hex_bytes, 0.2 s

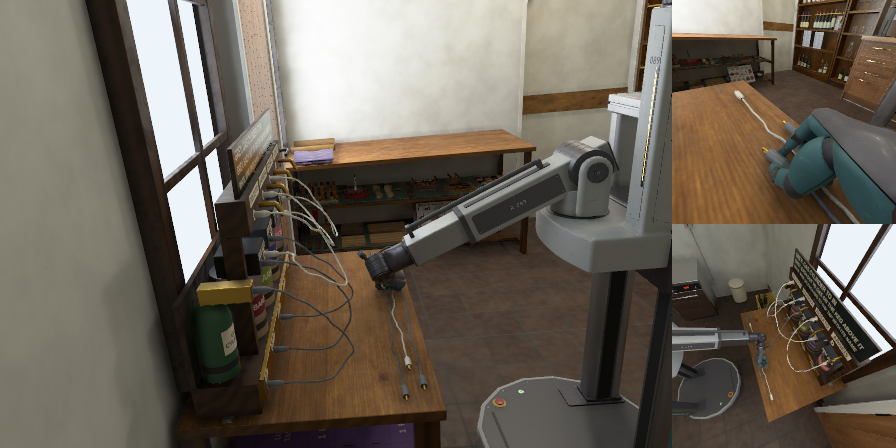R 95 786 1499, -31 82 48, 81 -3 58, 0, tips 18 35 120, 16 61 122, 6 35 83, -8 31 75, -17 31 67. Base. Camera 798, -3 34 94, 100 8 0

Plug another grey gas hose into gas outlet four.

800800800800800800FFF8008008008008008008007E97D38027F47DB8047F57DD800800800
